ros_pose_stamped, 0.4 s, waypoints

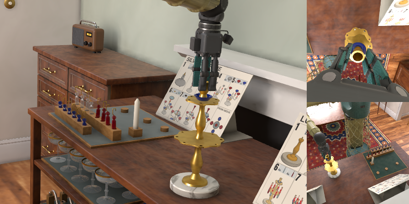R 741 -558 335, 0 0 -100, -24 -97 0, 39. Base. Camera -111 -1728 657, 49 83 -26, 87 -49 7
pose: {position: {x: 0.7409, y: -0.5583, z: 0.3346}, orientation: {x: 0.993, y: -0.120, z: -0.001, w: 0.001}}
gripper: {position: 0.0395}
base: {forward: 0.0000, left: 0.0000, turn_left: 0.000}

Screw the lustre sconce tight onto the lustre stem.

pose: {position: {x: 0.7409, y: -0.5592, z: 0.3352}, orientation: {x: 0.959, y: 0.284, z: -0.001, w: 0.000}}
